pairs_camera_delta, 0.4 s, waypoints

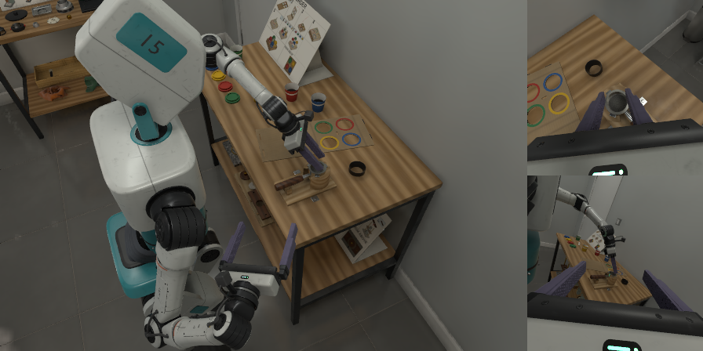R 8 131 964, 27 -70 66, 91 -2 -40, 128. L 189 -49 1324, 60 59 54, -18 76 -63, 46. Base. Camera 1104, -4 -64 -77

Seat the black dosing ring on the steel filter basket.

R: position x=+0 y=+0 z=+1 rotation rx=+0.0 ry=+0.1 rz=+0.1 | L: position x=+50 y=-15 z=-3 rotation rx=-0.5 ry=-2.0 rz=-7.7 grip=+33 | base forward=+0 left=+0 turn_left=+0.0
